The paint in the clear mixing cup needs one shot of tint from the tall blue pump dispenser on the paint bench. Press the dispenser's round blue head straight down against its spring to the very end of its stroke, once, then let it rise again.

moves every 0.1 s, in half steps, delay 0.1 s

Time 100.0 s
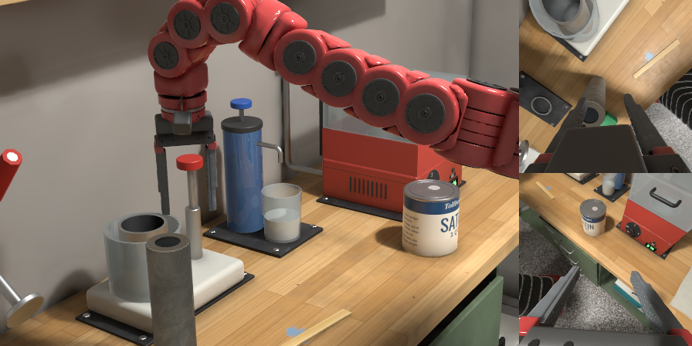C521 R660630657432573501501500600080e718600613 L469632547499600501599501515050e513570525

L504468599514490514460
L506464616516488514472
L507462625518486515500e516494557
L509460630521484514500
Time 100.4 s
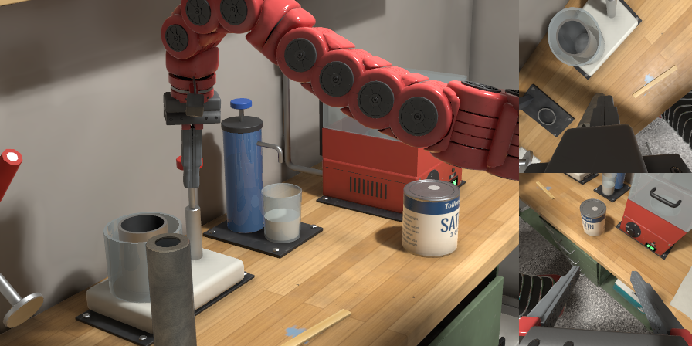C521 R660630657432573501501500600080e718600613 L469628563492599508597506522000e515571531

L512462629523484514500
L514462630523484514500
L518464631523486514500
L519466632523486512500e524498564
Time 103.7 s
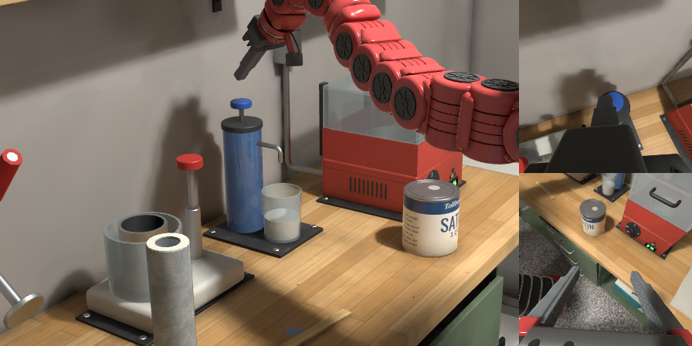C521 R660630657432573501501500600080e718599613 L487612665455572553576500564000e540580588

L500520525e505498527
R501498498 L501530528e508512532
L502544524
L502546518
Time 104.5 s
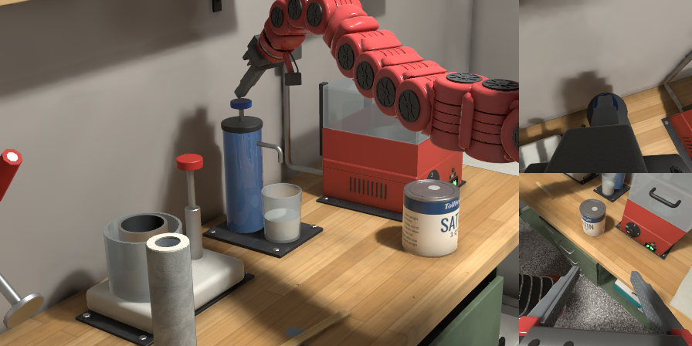C521 R660630657432573501501500600080e718599613 L487623672455572553576500564000e542586593

L501534496e499514497
L501532496e499512497
L501528496
L503526499
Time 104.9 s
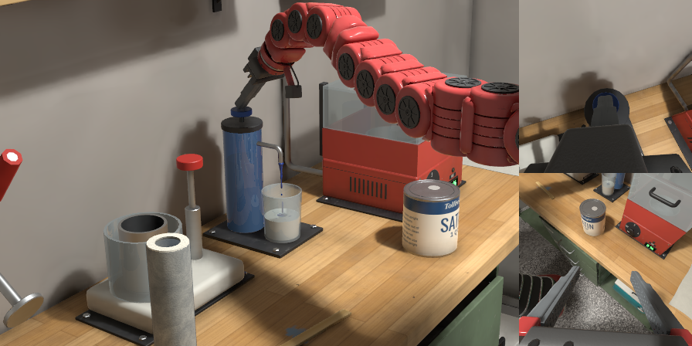C521 R660630657432573501501500600080e718599613 L487629672455572554576500565000e542589592

L503522499
L503520499498500499500
hold
hold
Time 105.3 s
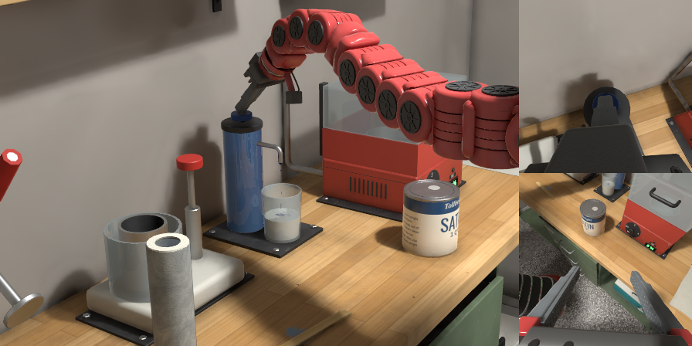C521 R660630657432573501501500600080e718599613 L487630672454570554576500565000e542592592

L501520498
hold
hold
hold
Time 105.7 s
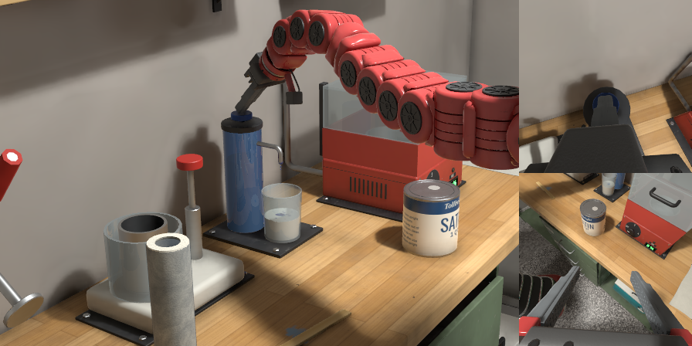C521 R661630657432573501501500600080e718599613 L487630672454570554576500565000e542592592

hold
L501506498
L501490498
L501466498
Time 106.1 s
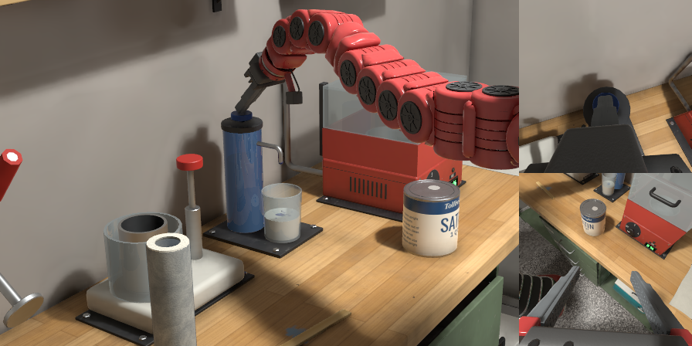C521 R660630657432573501501500600080e718599613 L487630672454571554576500565000e542592592

L504440495499500497540
L514422484497500497540
L526420467495500496540
L543428449490500492540
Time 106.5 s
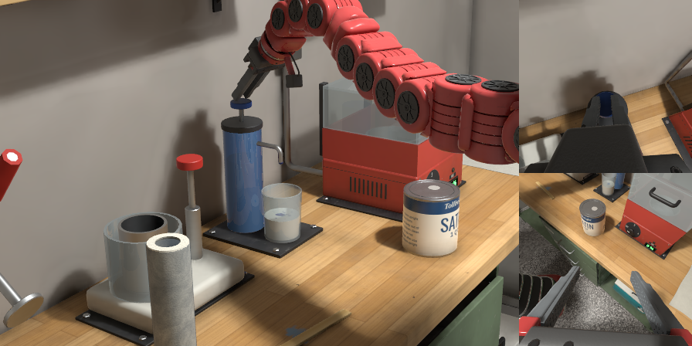C521 R660630657432573501501500600080e718599613 L487622671455572553576500565024e542586592

L555444434487500489540
L564456427485500488535e518478479
L567466424484500486500e512472472
L566474426482500485500e509460467
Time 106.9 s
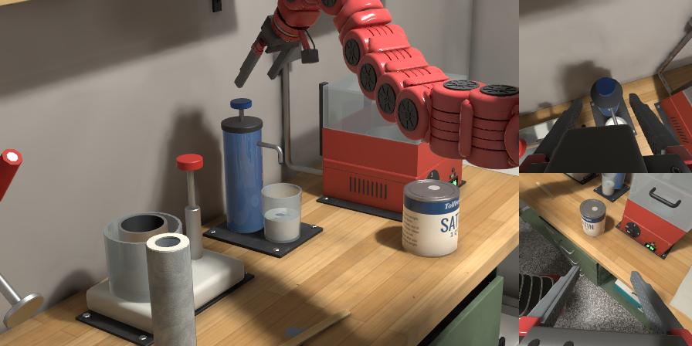C521 R660630657432573501501500600080e718599613 L496613660459578548576500565080e544583589

L561476430482500485500e500450464
L551486439483500488500e497456467
L540490453485500488500e495460477
L524496468e498478489
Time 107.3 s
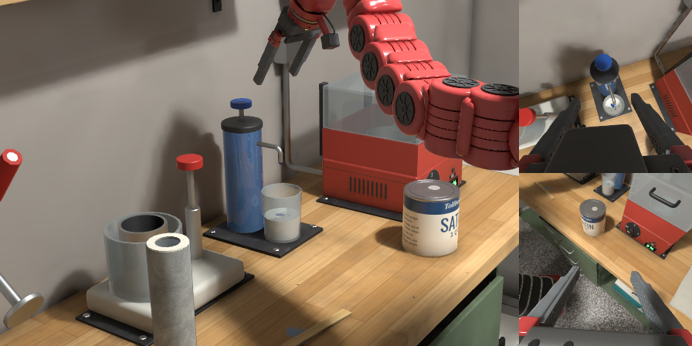C521 R660630657432573501501500600080e718599613 L505609650465584541576500565080e546577583

Le496484494
hold
L503498497
hold
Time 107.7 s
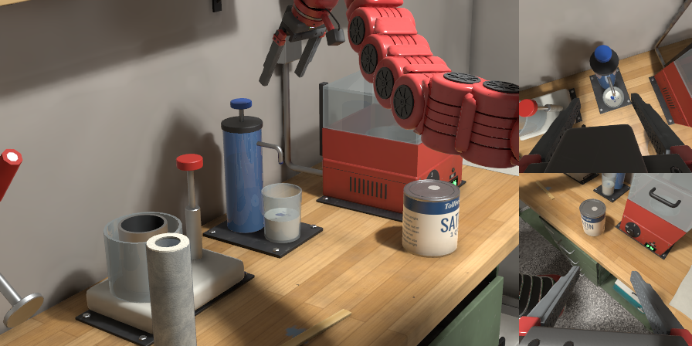C521 R660630657432573501501500600080e718599613 L507609647467586538576500565080e545574581

hold
hold
hold
hold
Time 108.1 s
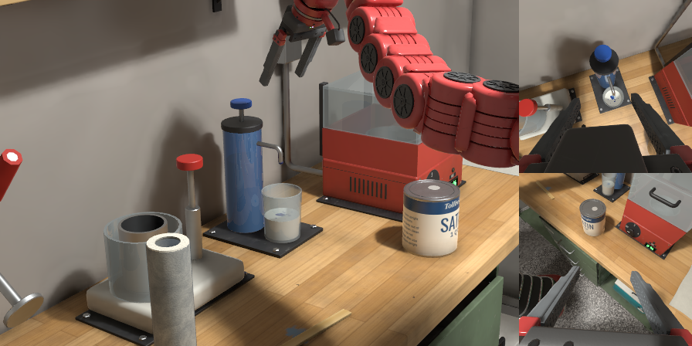C521 R660630657432573501501500600080e718599613 L507609647467587538576500565080e545574581

hold
hold
hold
hold
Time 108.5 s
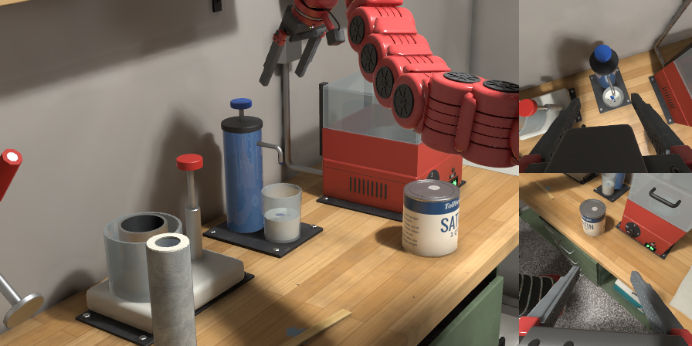C521 R660630657432573501501500600080e718599613 L507609647467587538576500565080e545574581

hold
hold
hold
hold
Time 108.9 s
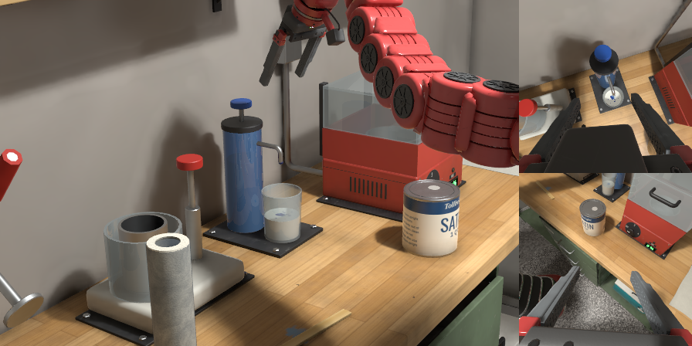C521 R660630657432573501501500600080e718599613 L507609647467587538576500565080e545574581

hold
hold
hold
hold
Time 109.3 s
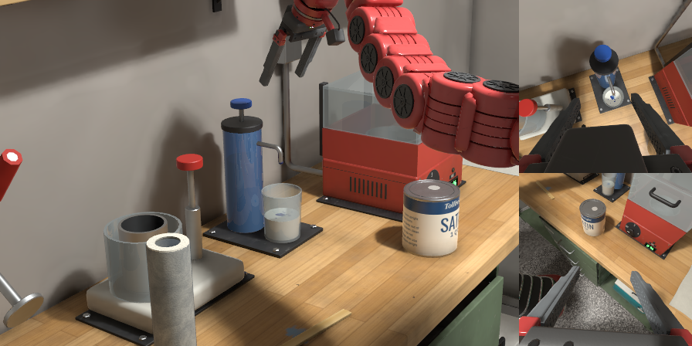C521 R660630657432573501501500600080e718599613 L507609647467587538576500565080e545574581

done
